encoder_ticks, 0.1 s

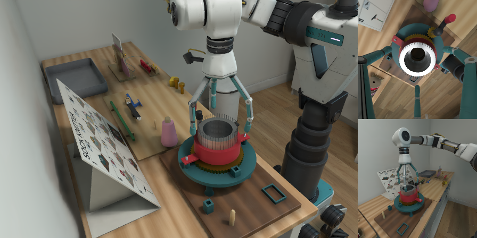R joints 123 28 -103 100 -67 86 69, 476 -11 207, 0 1 -100, -100 0 0, 146, tips 0 -79 199, 69 40 200, -69 40 200. Torso joints 254. Base. Camera 863 452 648, -41 -70 -58, -85 53 -5
3449,2366,879,3187,1282,3027,2833,146,0,-79,199,69,40,200,-69,40,200,254,0,0,2048

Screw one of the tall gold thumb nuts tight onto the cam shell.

3454,2366,882,3184,1286,3033,2831,144,0,-76,200,67,38,200,-66,38,200,254,0,0,2048
